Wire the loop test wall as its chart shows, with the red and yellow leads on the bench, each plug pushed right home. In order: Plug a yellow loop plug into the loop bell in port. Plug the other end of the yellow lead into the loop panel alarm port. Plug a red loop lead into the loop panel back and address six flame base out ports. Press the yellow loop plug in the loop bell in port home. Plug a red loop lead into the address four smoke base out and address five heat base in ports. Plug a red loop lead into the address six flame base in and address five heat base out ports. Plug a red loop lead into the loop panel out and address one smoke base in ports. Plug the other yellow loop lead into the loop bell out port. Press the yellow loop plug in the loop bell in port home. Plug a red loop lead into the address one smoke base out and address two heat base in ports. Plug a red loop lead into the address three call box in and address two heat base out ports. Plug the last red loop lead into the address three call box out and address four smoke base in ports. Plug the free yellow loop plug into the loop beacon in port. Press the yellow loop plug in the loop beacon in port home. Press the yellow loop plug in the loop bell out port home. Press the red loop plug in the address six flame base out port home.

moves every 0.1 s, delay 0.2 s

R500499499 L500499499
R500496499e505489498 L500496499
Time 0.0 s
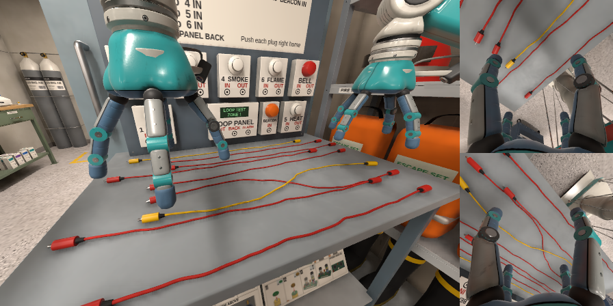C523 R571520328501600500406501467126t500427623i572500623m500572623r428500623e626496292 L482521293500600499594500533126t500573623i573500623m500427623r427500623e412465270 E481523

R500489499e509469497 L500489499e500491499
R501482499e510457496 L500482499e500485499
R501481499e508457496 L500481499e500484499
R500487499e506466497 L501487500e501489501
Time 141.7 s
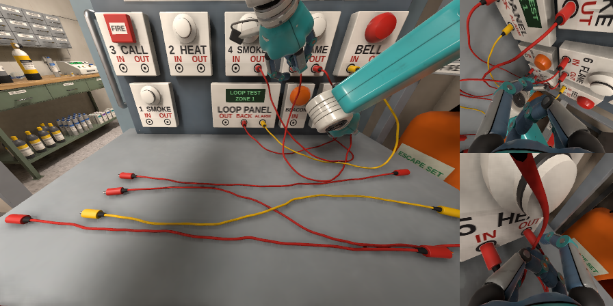C532 R590545363570539559551531420000t500524580i516500623m500495596r484500623e587471296 L532507339549564559460457581000t500476579i517500623m500506596r483500623e443437290 E500532

R491492485t500499504 L463516486492477509500
R486490476500501500500 L462517490491475510500t500500504e508494496
R483485466500503500500 L461517492491474510500t500501504e509497497
R481482457500504500500 L461517492491475510500e508501499
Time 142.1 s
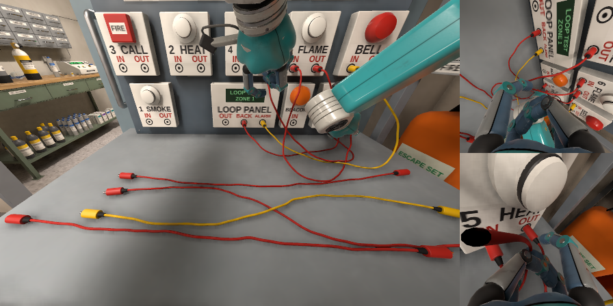C532 R587544358570539559550531420000t500524580i516500623m500495597r483500623e588468296 L516514331523574563442458570000t500476580i517500623m500505596r483500623e444434289 E500532

R479479450500506500500t500500505 L461517492491475510500
R478477446500507500500 L461517492492474510500t500500505
R479477447501507500500t500500506e487481501 L461517492492474510500
R481479450501508501500e475478502 L460517492491475510500t500500506
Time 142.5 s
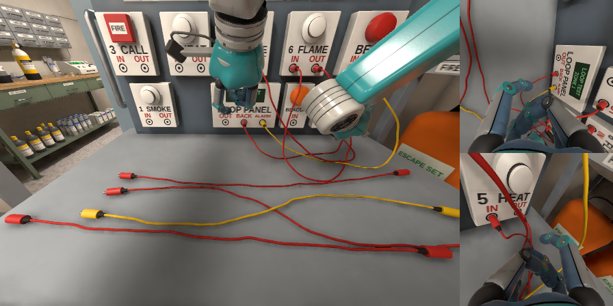C532 R579536339574540555545532417000t500524579i516500623m500495596r483500623e587462296 L498522328488583555425456550000t500477579i517500623m500506596r483500623e446436289 E500532

R486484459503510503500e476480501 L460517493491475510500
R493491469506513506500e483487500 L460518494492474510500
R502501482509516509500t500499504e489491499 L461519493492474510500
R508507494512517511500e494492499 L461518493492475509500t500500504
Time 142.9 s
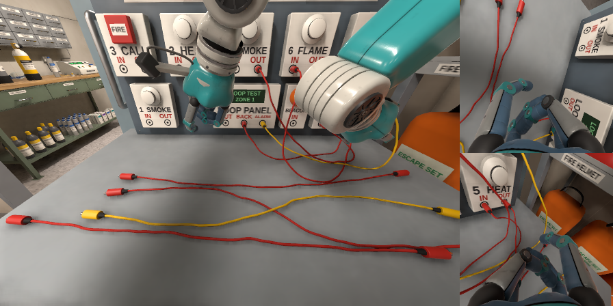C532 R572529320578541547534536413000t500524580i516500623m500495597r483500623e579454296 L480530324459585534418449526000t500476580i517500623m500505596r483500623e446442292 E500532

R511510500513518513500e505499499 L461520493493478508500t500501504
R513511502514519514500 L463522494494482507500
R515513502514520514500 L469524494496488505500
R514512502514519513500t500500505 L475523495498493503500t500500505
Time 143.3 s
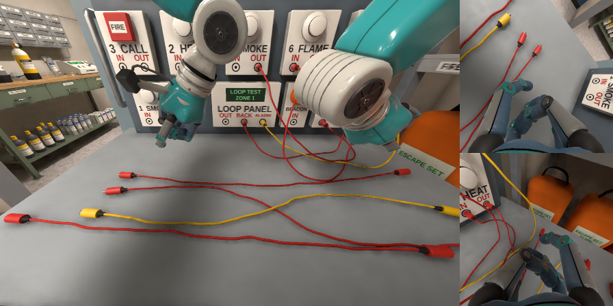C532 R577533317581549532499557418000t500524579i516500623m500495597r483500623e581452295 L461540320440580504420439502000t500477579i517500623m500505596r483500623e442451295 E500532

R514511502514518513500t500500506 L481518496e495511503
R514512502515518514500 L488513497500499500500t500500506
R515512502515519514500 L496506498500500500500
R514512502514519514500 L499501499
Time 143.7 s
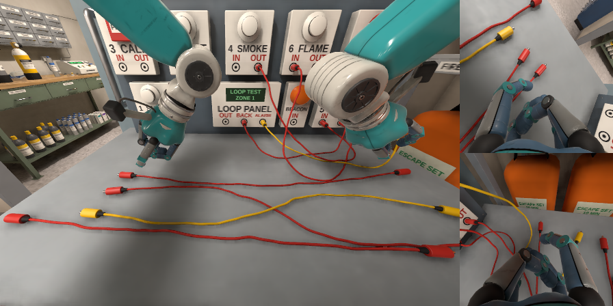C532 R582538318579558522469567433000t500524580i516500623m500495596r483500623e590456294 L453548319437578499422437498000t500476579i517500623m500506596r483500623e439456296 E500532

R514512503514519513500t500499504e526510492
R514512502514518513500e526511491 Lt500500504
R514511501513517512500 Lt500501504
R512509501512514511500
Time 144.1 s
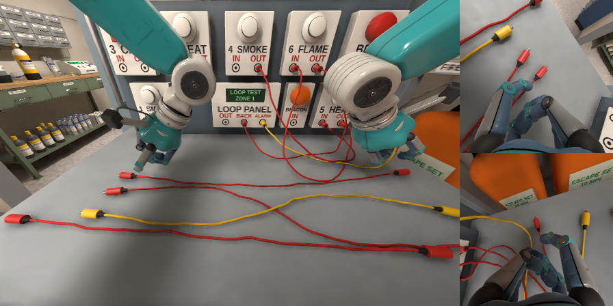C532 R588544320571569513439570461000t500524580i516500623m500495597r483500623e601460291 L452549319437578499422437498000t500476580i517500623m500505597r483500623e439457296 E500532

R508506501508510508500t500500505
R505503500505507505500 Lt500500505
R502501499503504503500t500500506
Lt500500506
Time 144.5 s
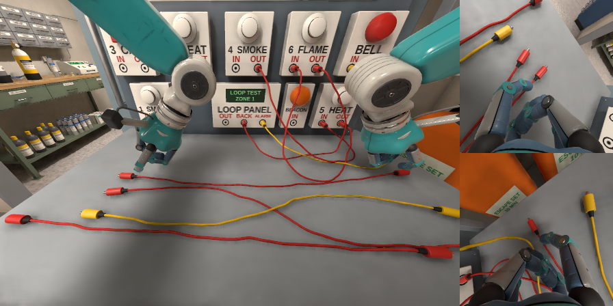C532 R592549320563577511425564484000t500524580i516500623m500495597r483500623e608462288 L452549319437578499422437498000t500477579i517500623m500506596r483500623e439457296 E500532

hold
hold
Rt500499504
Lt500500504
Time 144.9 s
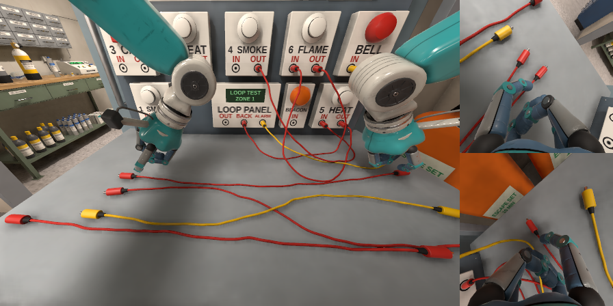C532 R592549320562578511423563487000t500524580i516500623m500495597r483500623e608462287 L452549319437578499422437498000t500476580i517500623m500505596r483500623e439457296 E500532

Lt500501504
hold
R501500500 L499500499
R505505501500501500500t500500505 L494505497500504500500t500500505
R510511502500502499500t500500506 L489511496500507500500
R513515502500502499500 L486514496500507500500t500500506
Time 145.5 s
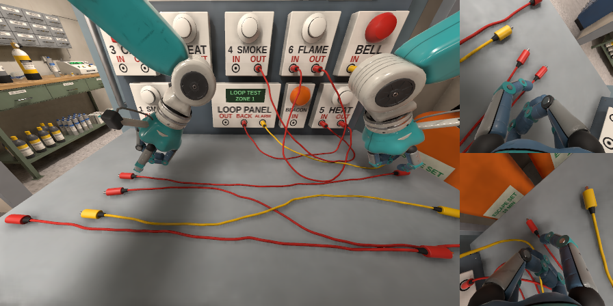C532 R593550321562578511423563487000t500524579i516500623m500495596r483500623e608462287 L451551319437578500422437500000t500477579i517500623m500506596r483500623e438457296 E500532

R514516502 L486515497500505500500
R511512501500501500500 L488512499
R508507500t500499504 L492508499
R504503500 L496503500t500500504
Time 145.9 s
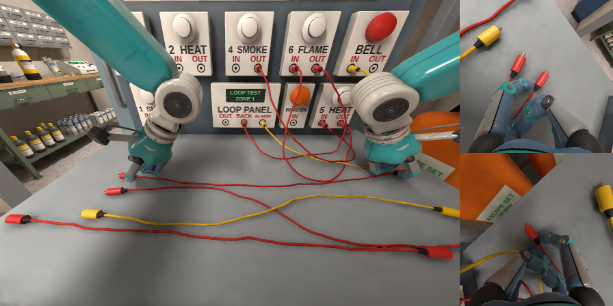C532 R598557322563577509423563489000t500524580i516500623m500495597r483500623e609467287 L446557318437578504422437506000t500476580i517500623m500505596r483500623e435460297 E500532

Lt500501504
hold
Rt500500505i501500500
Lt500500505
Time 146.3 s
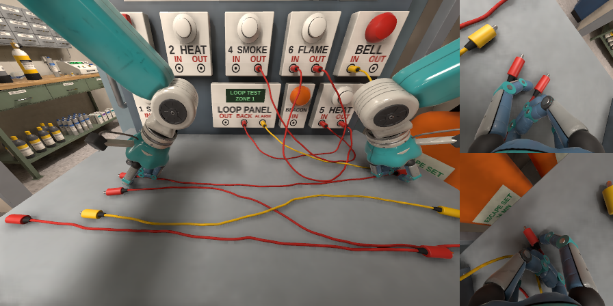C532 R599558322563577509423563489000t500524579i517500623m500495596r483500623e610467287 L445558318437578504422437506000t500477579i517500623m500506596r483500623e435461297 E500532

hold
Lt500500506
Rr500500499
Li494500500r506500500
hold
Rt500499504 Lt500500504i494500500r506500500
Rr500500501 Lt500501504i494500500r506500500
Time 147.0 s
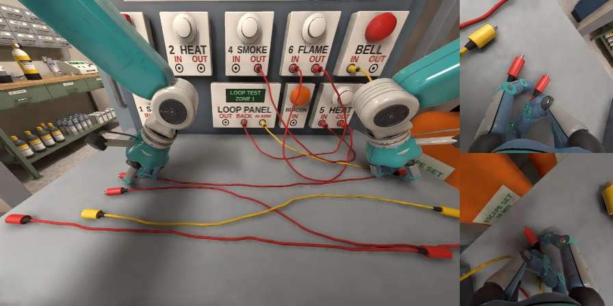C532 R599558322563577509423563489000t500524580i517500623m500495597r483500623e610467287 L445558318437578504422437506000t500476580i514500623m500505597r486500624e435461297 E500532

Li495500500r506500500
Rt500500505 Lr506500500
Lt500500505i494500499r506500499
Li492500498r508500498
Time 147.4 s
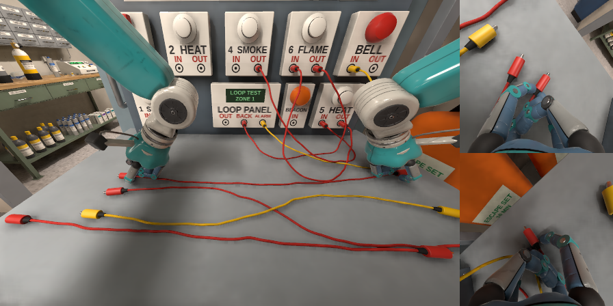C532 R599558322563577509423563489000t500524579i517500623m500495597r483500623e610467287 L445558318437578505422437506000t500477579i510500624m500506596r491500624e435461297 E500532

Lt500500506i491500497r510500496
Rr500500499 Li489500495r511500494
Li489500494r508500495
Li490500494r506500496
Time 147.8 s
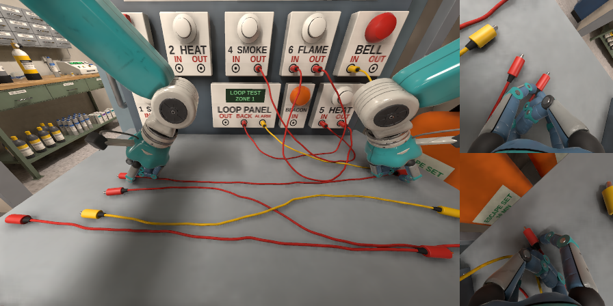C532 R599558322563577509423563489000t500524580i517500623m500495597r483500623e610467287 L445558318437578505422437506000t500476580i508500625m500506596r492500625e435461297 E500532

Rt500499504 Lt500500504i492500495r505500497
Ri494500500r506500500
Lr506500496
Rt500500505i494500500r506500500
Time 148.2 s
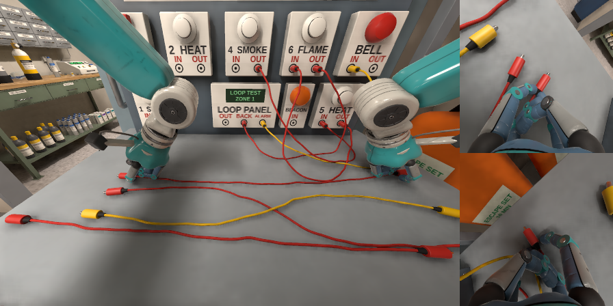C532 R599558322563577509423563489000t500524579i516500623m500495597r484500623e610467287 L445558318437578505422437506000t500476580i508500624m500505596r491500624e435461297 E500532

Ri494500500r506500500
Rt500500506i494500500r505500500
Ri494500500r506500500
Ri494500499r506500499
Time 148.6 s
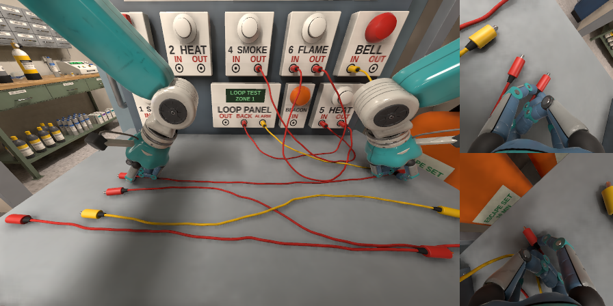C532 R599558322563577509423563489000t500524580i510500624m500495596r490500623e610467287 L445558318437578504422437506000t500476579i507500624m500505596r491500624e435461297 E500532

Ri492500498r506500499
Rt500499505i490500496r508500498
Rt500499504i489500494r510500496
Ri492500495r511500494
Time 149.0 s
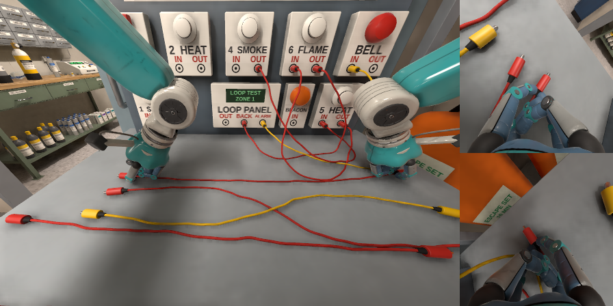C532 R599558322563577509423563489000t500524580i508500625m500495597r491500625e610467287 L445558318438578504422437506000t500476579i507500624m500505596r491500624e435461297 E500532

Ri494500496r508500495
Ri495500497r506500496
R500499499t500500505i495500496r505500496 L500498499
R500496497r505500497 L500495498
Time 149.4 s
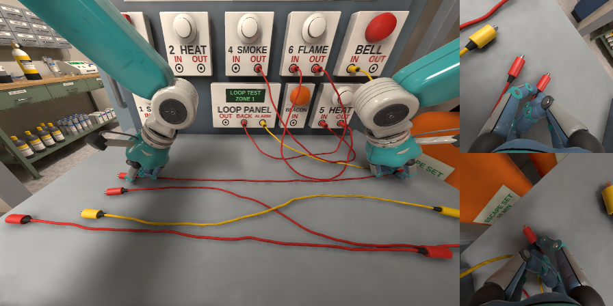C532 R599558322563577509423563489000t500524579i509500624m500495597r492500624e610467287 L445558318437578504422437506000t500476579i507500624m500505596r491500624e435461297 E500532

R499491494i494500496r505500496 L501491496
R495485488500499500500 L502485491500502501500t500500506i499500499r505500499
R491480482500497500500 L502480485500504501500i498500499r507500498e502480497
R485477473499494500500 L502477478500507501500i498500498r509500497
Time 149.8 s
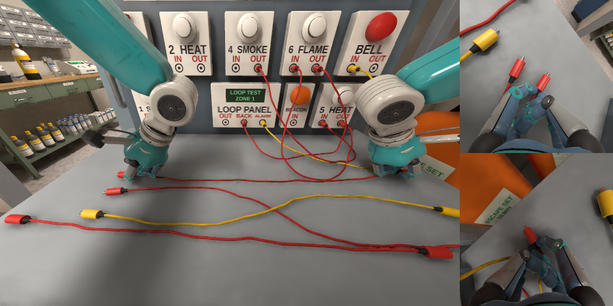C532 R598555319563577509423563488000t500524580i509500623m500495597r492500623e611465286 L445555316437578505423437507000t500476579i508500624m500505596r490500624e434458296 E500532

R478476465499491499500 L502476472499510501500t500501504i495500497r511500495
R470477460499487498500e492486503 L501478468499513501500i493500496r511500494
R468480461499486498500e486489507 L500480469499515501500i490500495
R480488475499491499500 L499482478498517502500
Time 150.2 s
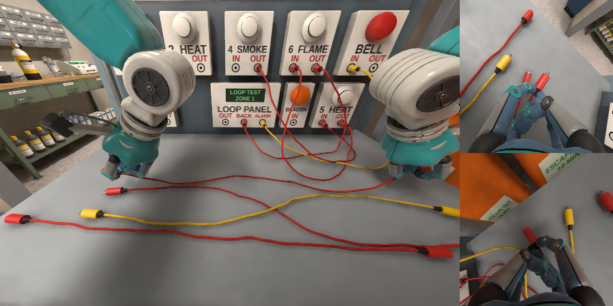C532 R589545306562577517427564477000t500524580i509500623m500495597r491500623e611458285 L446545306438577514425436518000t500476579i510500624m500505596r493500624e434447294 E500532

R493495491 L498484489498517502500
L496486502498517502500
R497498499500499500500 L494488513498517502500
R480493493499494499500 L493489518499517502500
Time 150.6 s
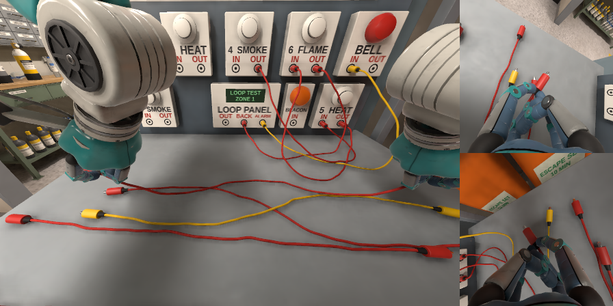C532 R584543300561576521429564471000t500524579i509500623m500495596r491500623e608457287 L445539301441576527434435538000t500477579i510500624m500506596r494500624e434439292 E500532

R461488488499488499500 L493489521499517502500
R448488494499486499500 L492490522499517502500
R444489504499486498500 L492490522499517502500
R442490511498486498500 L493490522499517502500
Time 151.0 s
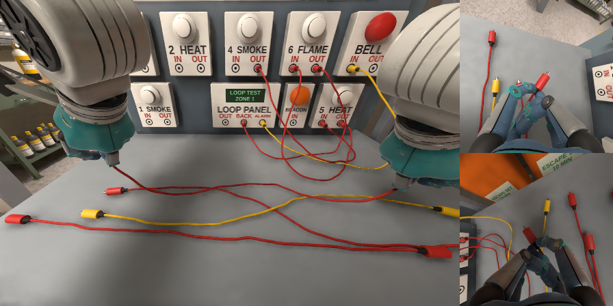C532 R570539297558576529435565460000t500524580i509500623m500495597r491500623e597457292 L442535310447575540448435554000t500477579i510500624m500506596r494500624e429434290 E500532

R441491513498486499500e449497510 L493491523499517501500e474498496
R440491514499486499500 L492494523499517501500e467505498
R440491514499485499500 L491498524499518502500e466509498
R440490514499485499500 L492503526499518502500e467516499
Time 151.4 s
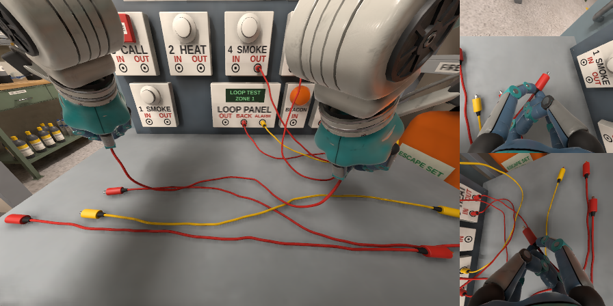C532 R541535304552575540448565445000t500524580i509500623m500495597r491500623e575456297 L439532322459575551467435568000t500477579i510500624m500506596r494500624e419433288 E500532

R442491514499486499500 L492507526499517502500e465522499
R442492515499485499500 L491509527499517502500e470522499
R443494516499484498500 L490512528499517502500e476516498
R447498519498482498500 L491512528499517501500e478517497
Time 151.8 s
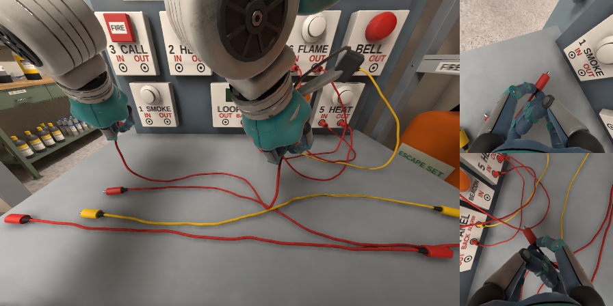C532 R519532310545575548461565435000t500524580i509500623m500495597r491500623e557456296 L436535332469576558485436575000t500477579i510500624m500506596r494500624e405441287 E500532

R451503523498479498500 L492512527499517501500e481517497
R455508528498476498500 L492511527499515502500e489513499
R461511530498475498500 L494510527499513502500
R471512533498477499500 L497508525500509501500
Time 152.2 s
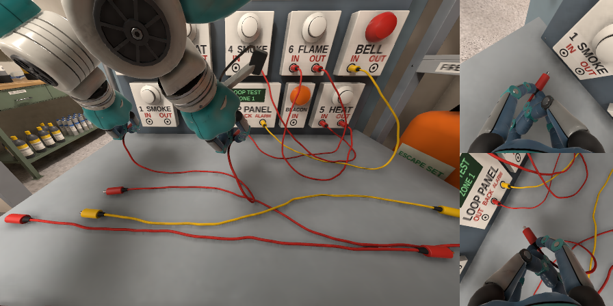C532 R497534320532575557484564425000t500524580i509500623m500495597r491500623e543459293 L433541345482576562505438578000t500477579i510500624m500506596r494500624e399447287 E500532

R482513536499481499500 L498506523500505500500
R497512539499487499500 L499505519e502512504
R510510540499492500500 L500503515e499514503
R518508541500496500500 L501501510e499510502
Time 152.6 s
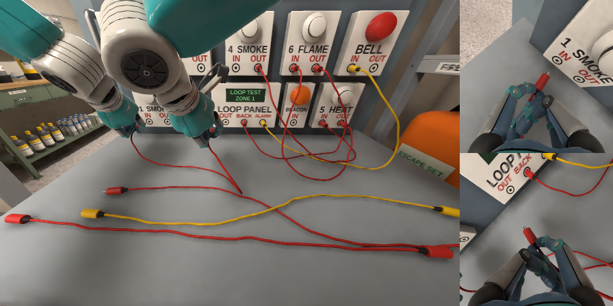C532 R488539335517576562507562422000t500524579i509500623m500495596r491500623e542464292 L431545355487577563512438578000t500477579i510500624m500506596r494500624e400451288 E500532

R519508539 L501500506
R515507532 L500500502
R509505526
R504503518
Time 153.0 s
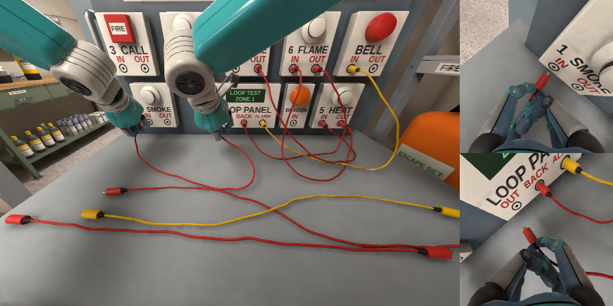C532 R495544352515577562510562422000t500524580i509500623m500495597r491500623e546469294 L432546358487577563512438578000t500477579i510500624m500506596r494500624e400455289 E500532

R501501510
R500500504
hold
hold
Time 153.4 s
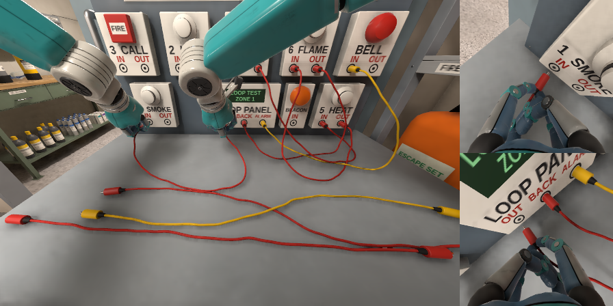C532 R496545358515577563510562422000t500524580i509500623m500495597r491500623e545472294 L431546358487577563512438578000t500477579i510500624m500506596r494500624e400455289 E500532

hold
hold
R501497503 L501497503498500500500
R501496506 L502495506497500500500
R501497508 L503495508497500500500
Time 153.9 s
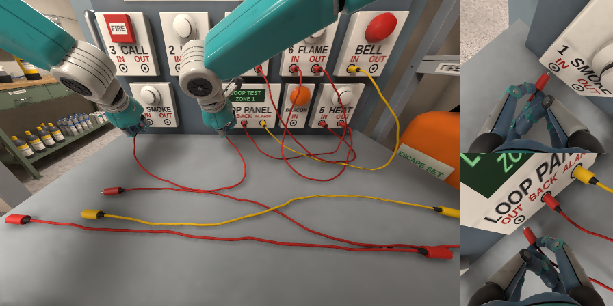C532 R496545358515576563510562422000t500524580i509500623m500495597r491500623e545473294 L431546359487577562512439578000t500477579i510500624m500506596r494500624e400454289 E500532

R501498507 L502497508498500500500
R500498506 L501497506499500500500
R499498505 L500497504
L500498503i494500498r499500499
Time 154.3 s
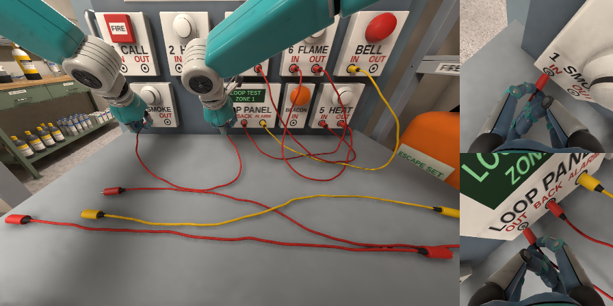C532 R496545362515576563510562422000t500524580i509500623m500495597r491500623e544474293 L432545362487580559512442580000t500477579i510500624m500506596r494500624e403454290 E500532

Lt500500505i492500497
Li491500497r498500499
Lt500500506i490500497r502500498
Li491500497r506500497
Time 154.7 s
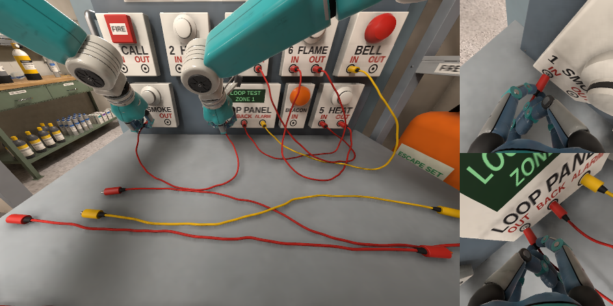C532 R496545362515577563510562422000t500524579i508500623m500495596r491500623e544474293 L432545363487580559512442581000t500477579i507500623m500506596r489500624e403454290 E500532

Li493500496r511500495
hold
hold
hold
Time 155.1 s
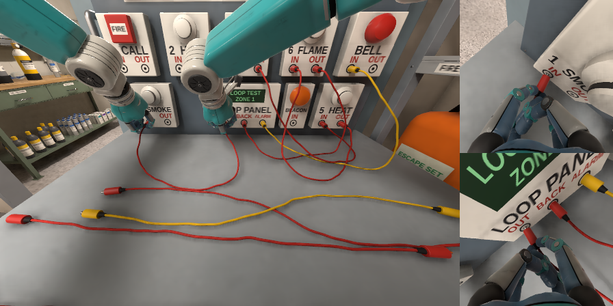C532 R496545362515577563510562422000t500524580i508500623m500495597r491500623e544474293 L432545363487579559512442580000t500476580i506500624m500505597r489500624e403454291 E500532

R502499503 L500498502
R503499505 L498499504
R502499508 L498499507t500500505i500500499
R502499510i497500500r504500500 L499499510
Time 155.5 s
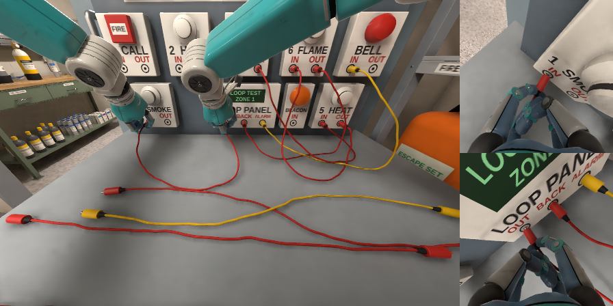C532 R496545363515577563510562422000t500524580i508500623m500495597r491500623e544475293 L432545363487580559512442581000t500476580i506500624m500505596r490500624e403454291 E500532

R502499510i496500500r506500499 L500499510i500500499
Ri494500499 Li498500498
R502499504i492500498r507500499 L499499503i495500497
R503498501t500499504i491500497r508500498 L499498500t500501504i492500497
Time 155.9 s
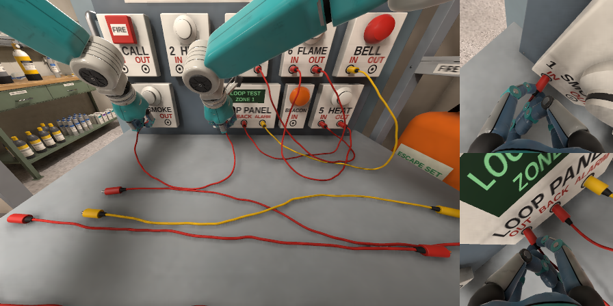C532 R496545365515577562510562422000t500524580i509500625m500495597r492500624e542476293 L432545365487580559512442581000t500476580i510500623m500505596r492500623e404455291 E500532

Ri489500495r509500497
R502499502
hold
hold
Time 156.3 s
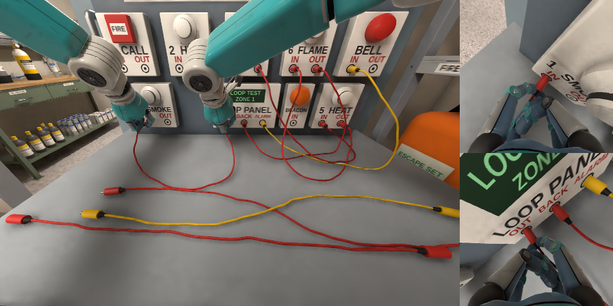C532 R496545364514577563510562422000t500524579i508500625m500495597r492500625e543475293 L432545365487580559512442580000t500477579i509500624m500506596r492500623e404454291 E500532

Lt500500505i506500500r494500500
Lt500500506
Li506500500r494500500
Li507500500r494500500
Li504500501r493500500
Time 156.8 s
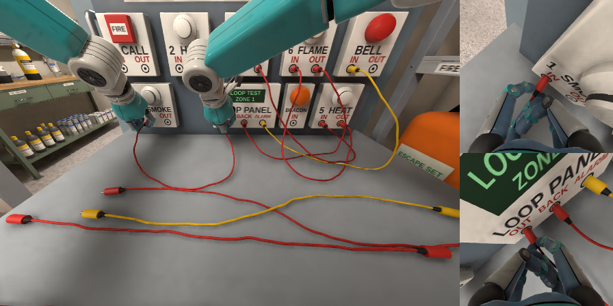C532 R496545364514577563510562422000t500523579i508500625m500495597r492500625e543475293 L432545365487579559512442580000t500476579i513500623m500506596r487500623e404454291 E500532

Lt500500504i502500500r497500500
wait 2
Lr501500500
hold
Lt500500505
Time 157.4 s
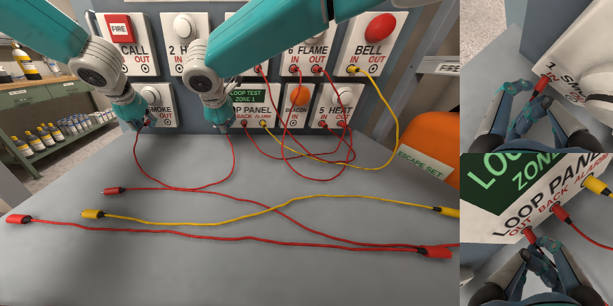C532 R496545364514577563510562422000t500523579i508500625m500494596r492500625e543475293 L432545365487579559512442580000t500476579i516500623m500505596r483500623e404454291 E500532

hold
Rt500500506i506500501m500494490r494500501
hold
Rt500500504i506500500r494500500
Ri506500500r494500500
Ri503500500r493500501 Lt500501504
Ri500500501
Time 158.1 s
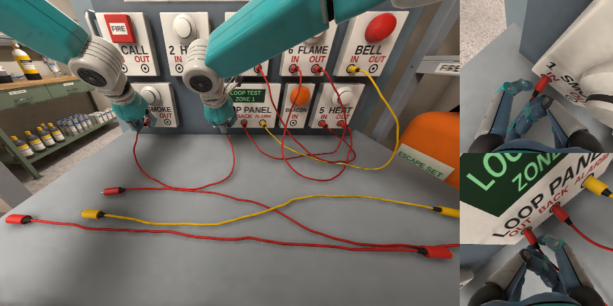C532 R496545364515577563510562422000t500524580i513500625m500495597r487500625e543475293 L432545365487579559512442580000t500476580i516500623m500505597r483500623e404454291 E500532

Rt500500505r499500501
Ri500500499r502500499 Lt500500505
Ri502500499r502500498
Ri504500499r500500498 Lt500500506
Ri502500499
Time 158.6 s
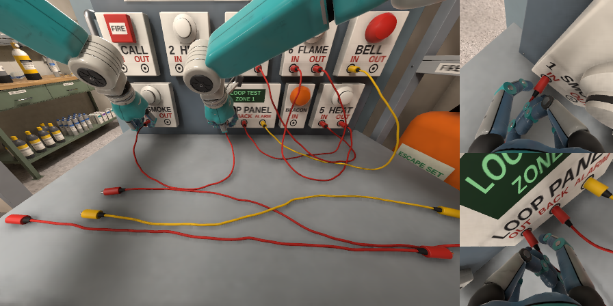C532 R496545364515576563510562422000t500524580i514500625m500495597r483500626e543475293 L432545365487579559512442580000t500476579i516500623m500506596r483500623e404454291 E500532

Ri501500499r499500499
Ri500500499r500500499
Rt500499504i500500499 Lt500501505
R500496496 L500497496t500501504
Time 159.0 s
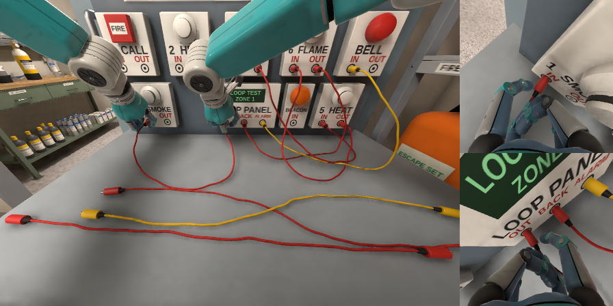C532 R496545364515576563510562422000t500524580i517500624m500495597r483500624e543475293 L432545365487579559512442580000t500476580i516500623m500505597r483500623e404454291 E500532

R499493491 L500495493
R498489482t500500505 L501491488
R498486473e507477504 L501488483t500500505
R498483463t500500506 L501485475
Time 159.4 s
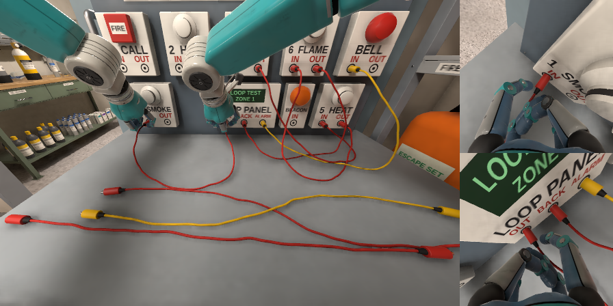C532 R496543361515576563510562422000t500524579i516500623m500495597r484500623e545472294 L432544362487579559512442580000t500477579i516500623m500506596r483500623e402452290 E500532

R498481453 L501482467t500500506
R498479445 L500479461e485477485
R499478442500501500500 L500478456
R502480443500503500500t500499504 L500479455499498500500
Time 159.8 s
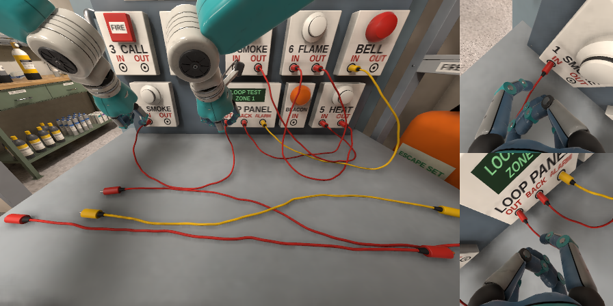C532 R495535342514576563510562422000t500524580i516500623m500495597r484500623e550459295 L432536349487579560512441580000t500476580i516500623m500506596r483500623e396444284 E500532

R506483448500505500500 L500482457500496500500t500500505
R513489459501510501500 L502487462501493499500t500501504
R522494469501516501500 L505492468501489499500
R530499479501522501500t500500505 L507497475501484499500
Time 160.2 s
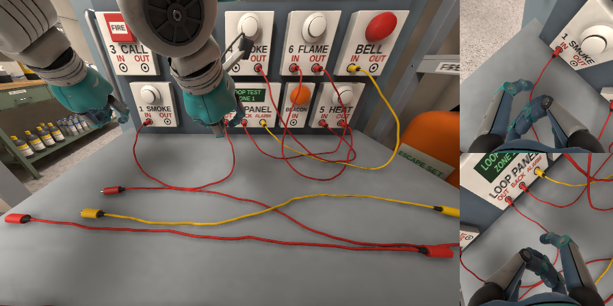C532 R498528321519576563503563423000t500524579i516500623m500495597r484500623e551452294 L432529332484579559507441580000t500476580i516500623m500505597r483500623e391438278 E500532

R536503487502526501500e507501502 L508501479501481499500t500500505
R540506491502527501500e510504503 L509504482502478499500
R540505491502527502500e515506504 L509506483502477498500t500500506
R540506491502527502500e520509505 L510507484502477498500
